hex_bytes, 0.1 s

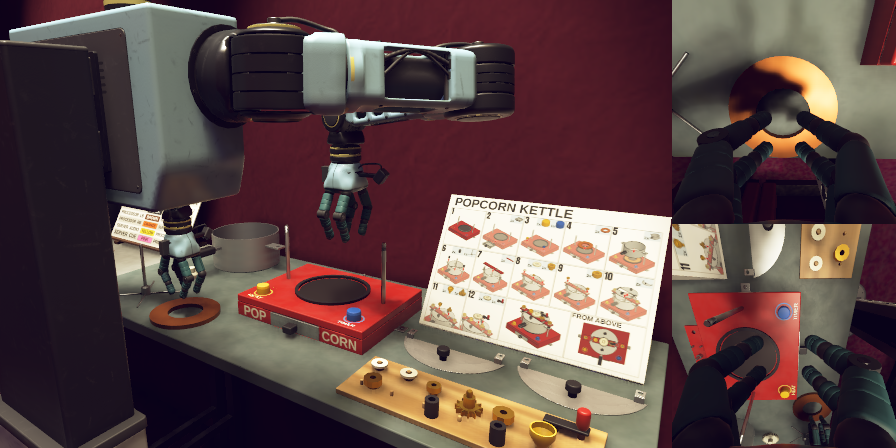R 17 249 923, 0 100 -1, -58 -1 -81, 41, tips 18 -28 131, 19 29 131, -19 27 131, -19 -28 131. L -353 415 1051, 0 100 0, 82 0 -58, 24, tips 19 20 131, 19 -20 131, -19 -20 131, -19 20 131. Base. Camera 1301, 0 25 97, 100 1 0

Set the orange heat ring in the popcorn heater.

8027FF7FA800800800A398008008008008008008008008008008008007FE7FC896800800800C8E800800800800800800800800800800800800800800800
